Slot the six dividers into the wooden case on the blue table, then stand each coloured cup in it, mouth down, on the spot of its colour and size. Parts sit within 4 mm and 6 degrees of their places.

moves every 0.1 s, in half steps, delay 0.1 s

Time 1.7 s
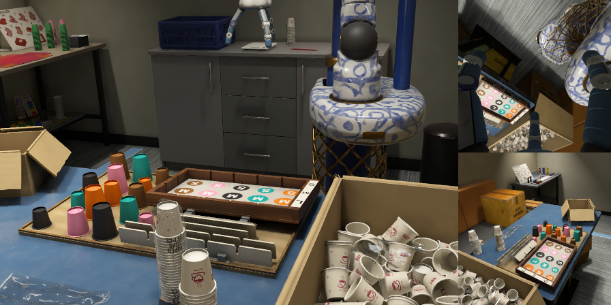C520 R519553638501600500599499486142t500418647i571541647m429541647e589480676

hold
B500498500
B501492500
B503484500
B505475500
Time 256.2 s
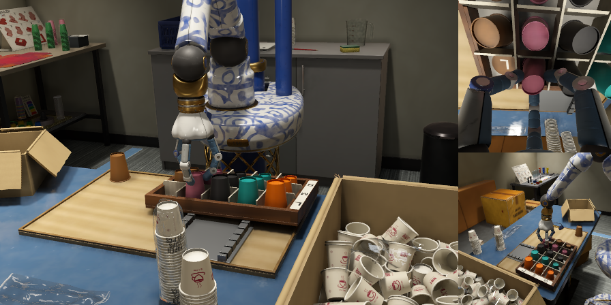C520 R477609522499600493568496427034t500474646i522512646m479511646e489489583

Rt500497500i502501500m498501500
Rm498501500
Rt500499500
Ri502501500m497502500
hold
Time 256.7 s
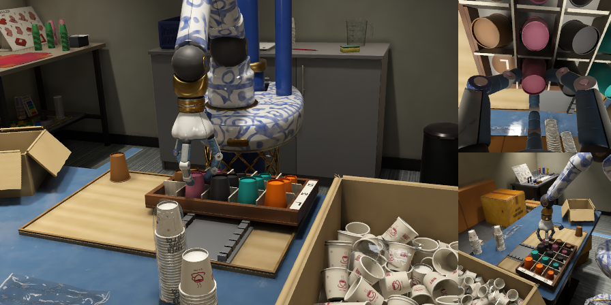C520 R477609522499600493568496427039t500471646i524513646m477513646e489489583

Ri502501500
Rm499501500
R500498500t500497500i503502500m497502500
R500488500t500493500i506504500m494504500
R497476506
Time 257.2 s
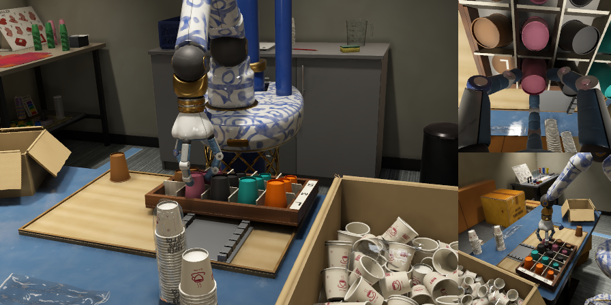C520 R477609522499600493568496427043t500471646i526514646m474514646e489489583

R481468521
R461468540
R440478559503500500500
R427490571
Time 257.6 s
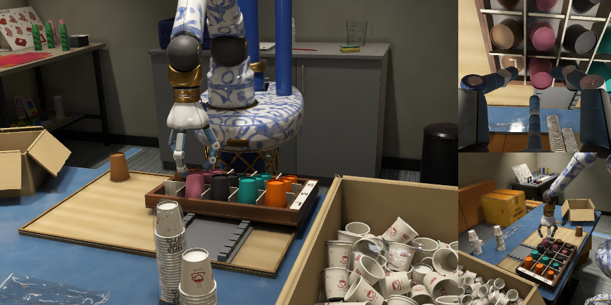C520 R473604527499600493568496427056t500464646i531518646m469518647e488485588

R420500575504500499500
R418504577504500499500
R418504577506500500500
R418504577
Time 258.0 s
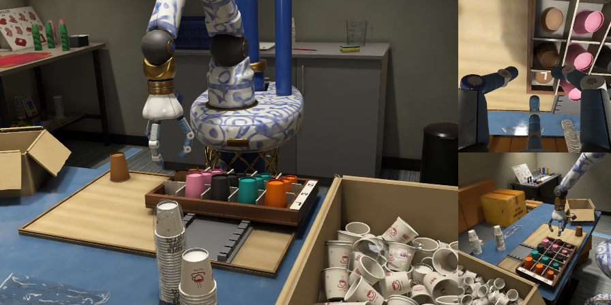C520 R457603542500600495568497427056t500464646i531518646m469518647e481482596

R420504575504500499500
R420506575504500499500
R420506575
R421508577504500502500
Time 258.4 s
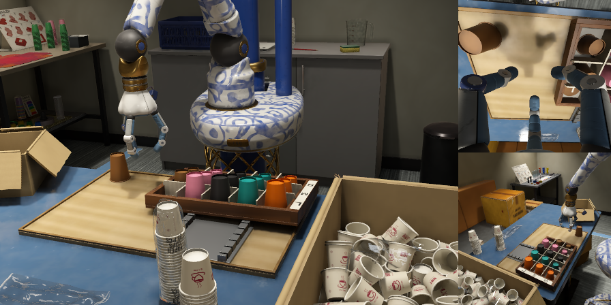C520 R441604558501600497568498427056t500464646i531518646m469518647e475481602

R427510571
R439512557503500500500
R458514540e479510498
R475514523e488508493
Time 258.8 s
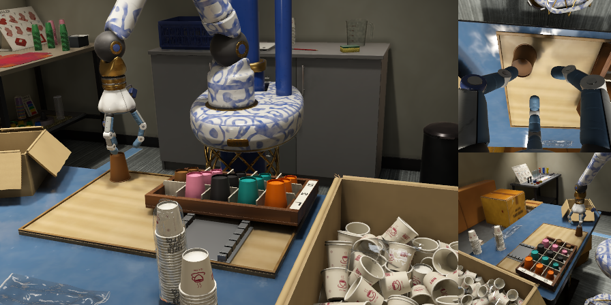C520 R424606573501600499568499427056t500464646i531518646m469518647e466483605

R490510510e495504494
Re499502499
hold
hold
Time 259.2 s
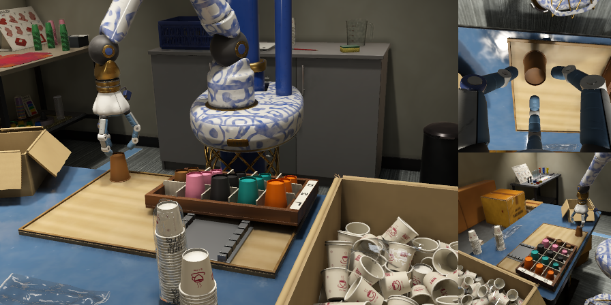C520 R422608575501600499568499427056t500464646i531518646m469518647e465484605

R501506499t500502500i498499500m502499500
R501512499t500504500i496498500m504498500
R501520499
R500526500t500504500i497498500m504498500
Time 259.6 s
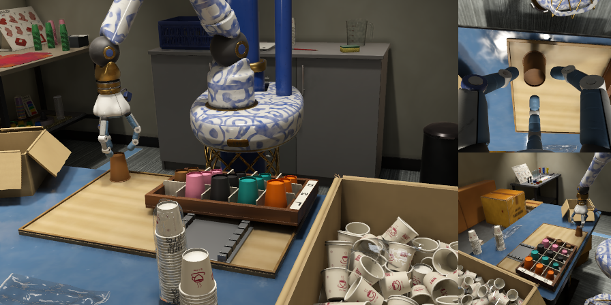C520 R423609575501600500568499427053t500466646i530517646m470517647e465484604

R500524500t500504500i497498500m504498500
R500516500501500501500t500504500i497498500m504498500
R500508500t500504500i497498500m504498500
Rt500504500i497498500m504497500
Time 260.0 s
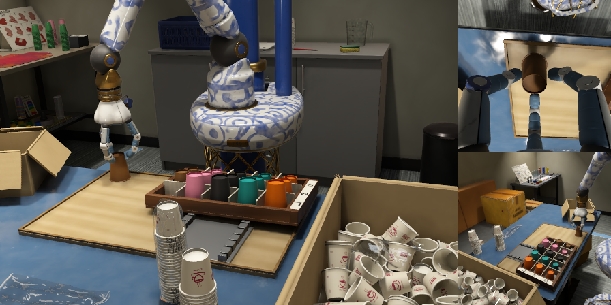C520 R422614575500600500568500427043t500471646i526515646m475515647e463486602

Rt500504500i497498500m504497500
Rt500504500i497498500m504497500
Rt500501500i497498500m502499500
Rt500501499i498499499m503498498
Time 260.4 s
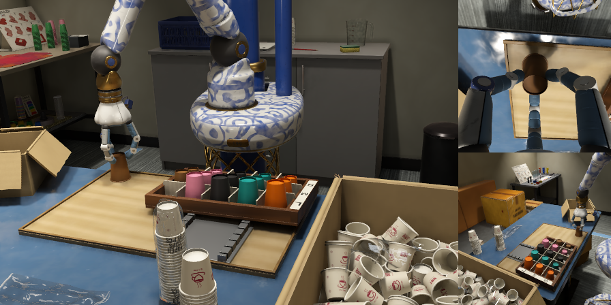C520 R423614575500600500568500427035t500475647i523513646m478512647e463486602

R500498500t500502499i496498499m504498498
R500488500t500503499
R503476497
R518464481i497499499
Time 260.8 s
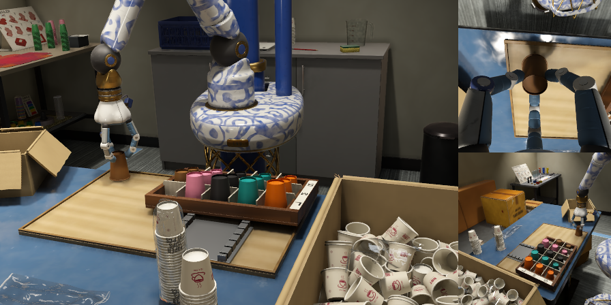C520 R423613575500600500568500427035t500475646i523513646m479512646e463486602

R534458460
R551458441497500500500
R563464427
R569468422494500500500
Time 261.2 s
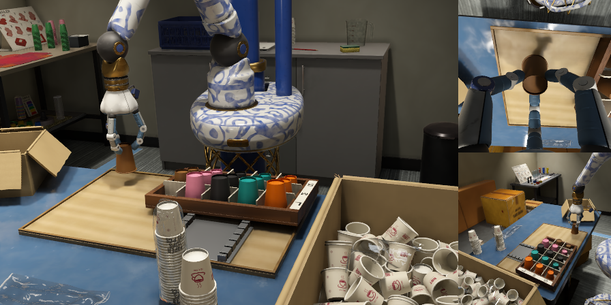C520 R431604566500600499568500427034t500475646i522513646m479512646e470482603

R570472420
R570472420494500500500
R570474420494500500500
R570476420
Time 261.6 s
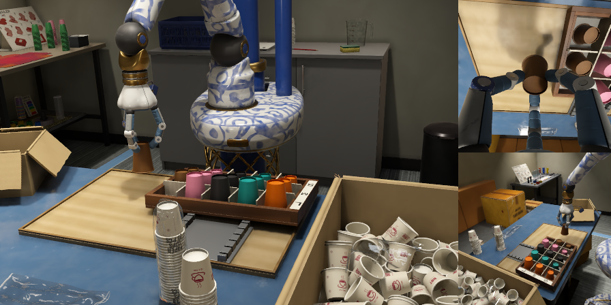C520 R445598549499600496568498427034t500475646i522513646m479512646e478481601

R569480419494500500500
R563492427
R554502438i498497499m503498499
R535512461
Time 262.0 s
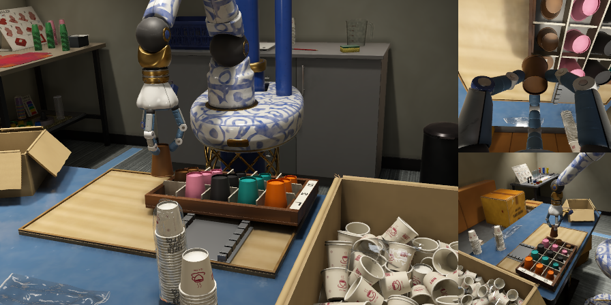C520 R460596532499600494568496427034t500475646i522513646m479512646e484482594

R518518481
R504512493497500500500
hold
R500500500
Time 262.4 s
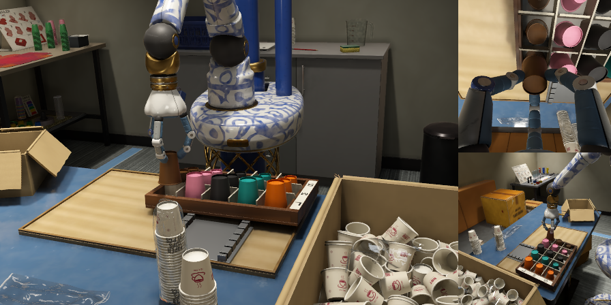C520 R462598529499600493568496427034t500475646i523512646m479512646e485484592

hold
Ri497499498m502498499
R499506499501500499500
R499512499503500500500
R499514499503500500500
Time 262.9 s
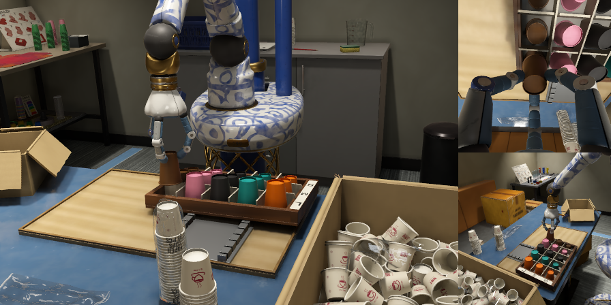C520 R462599529499600493568496427034t500475646i523512646m479512646e484484592

R499514499
hold
hold
hold
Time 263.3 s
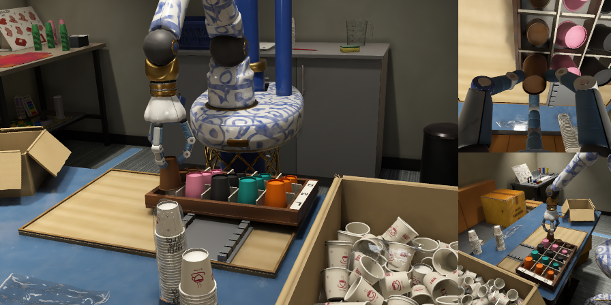C520 R462601529499600494568497427034t500475646i522512645m479511646e484485589

R501508501499500501500
R501518499500500503500
R500526497
R500532497
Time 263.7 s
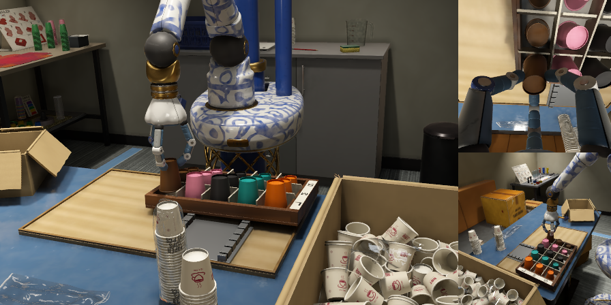C520 R462603529498600494568497427034t500475646i522512645m479511646e484486589

R499530499
R500522500
R500512500
hold
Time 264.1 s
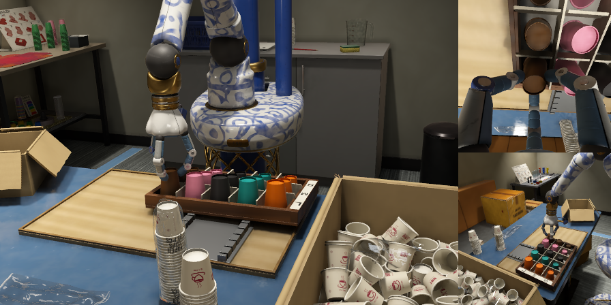C520 R462609528498600494568497427033t500475646i522512645m479511646e483488585

Ri498499500
hold
hold
Rt500501500i499500500m501500500
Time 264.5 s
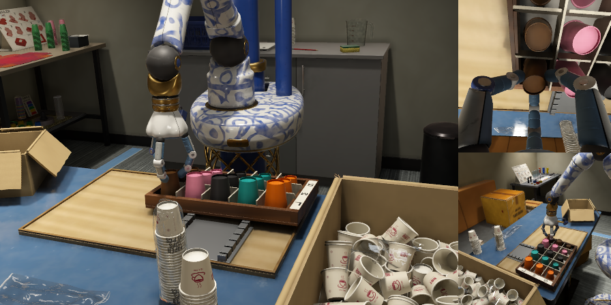C520 R462610528498600494568497427033t500475646i522512646m479511646e483489585

Rt500499500i500500499m499500500
Rt500498500i501501500m499501500
Rt500497500i502501500m498501500
Rt500498500i502501500
hold
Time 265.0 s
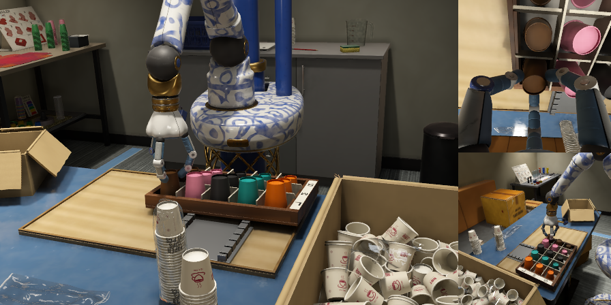C520 R462610528498600494568497427038t500473646i524513646m477512646e483489585

Rt500499500m498502500
Rt500499500i500500501
Ri500501501
Rt500499500
R500498500t500496500i503502500m497502500
R500488500t500494500i505503500m495503500
R500472503
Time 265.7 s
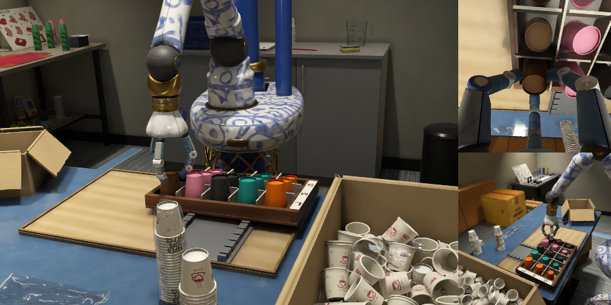C520 R462610528498600494568497427042t500471646i525515646m475514646e483489585

R500446506
R502426511
R506408521
R512402533
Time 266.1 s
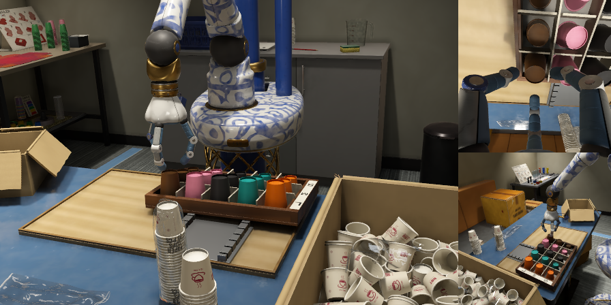C520 R462599529498600494568497427052t500466646i530517646m471517646e485484591

R518418549
R521442557
R517474547
R510496529
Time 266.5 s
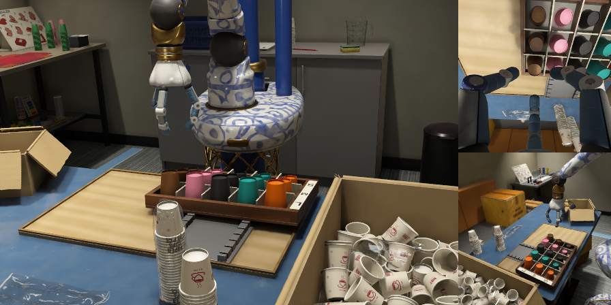C520 R466583539497600493568497427053t500466646i530517646m471517646e490476607

R505506511
R501502504
hold
hold
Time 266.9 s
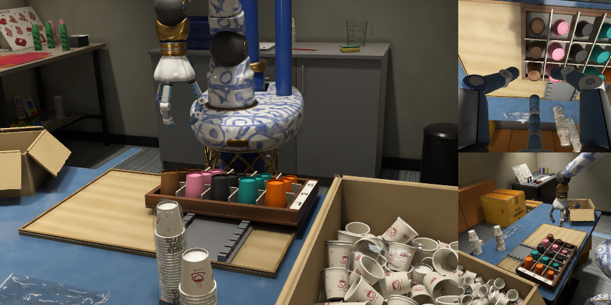C520 R467582543498600494568497427053t500466646i530517646m471517646e491475610

hold
hold
hold
hold
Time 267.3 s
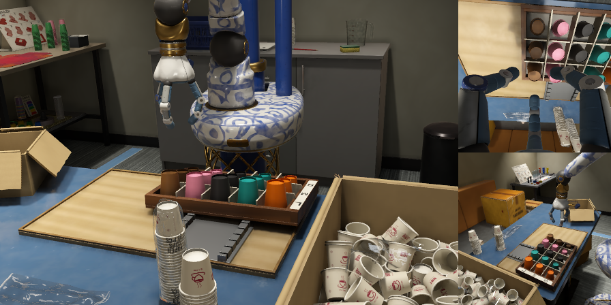C520 R467582543498600494568497427053t500466646i530517646m471517646e491475610

hold
hold
hold
hold
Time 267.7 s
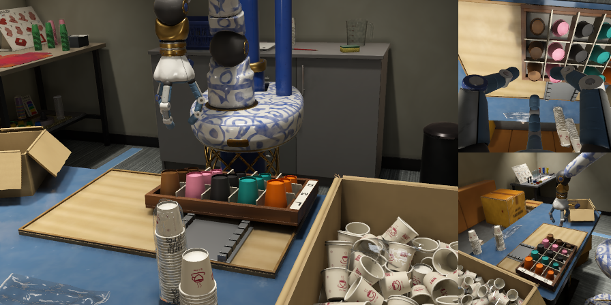C520 R467582543498600494568497427053t500466646i530517646m471517646e491475610

done
